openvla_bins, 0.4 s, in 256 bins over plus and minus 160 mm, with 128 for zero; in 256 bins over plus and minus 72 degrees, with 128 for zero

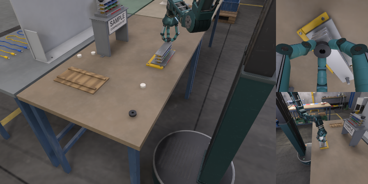R 193 -336 1219, 1 76 65, 2 65 -76, 28, tips 0 -21 152, 19 11 152, -20 11 152. Base. Camera 1442, -2 -76 -65

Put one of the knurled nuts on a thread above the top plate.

128 128 128 129 164 158 23 128 128 128 128 128 128 128 128 128 128 128 128
